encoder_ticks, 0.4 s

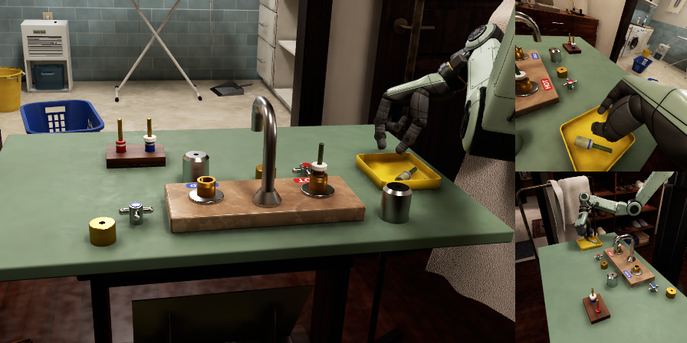R joints 49 28 79 41 -103 -46, 516 -324 873, -11 37 -92, 96 26 -1, 9, tips 20 36 148, 21 77 150, 8 51 87, -13 48 80. Torso joints 645. Base. Camera -272 558 1278, 76 -53 -39, -56 -83 4
2606,2364,2942,2516,878,1524,9,20,36,148,21,77,150,8,51,87,-13,48,80,645,0,0,2048

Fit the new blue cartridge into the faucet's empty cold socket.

2481,2329,3024,2470,942,1615,9,20,36,148,21,77,150,8,52,90,-13,48,80,645,0,0,2048
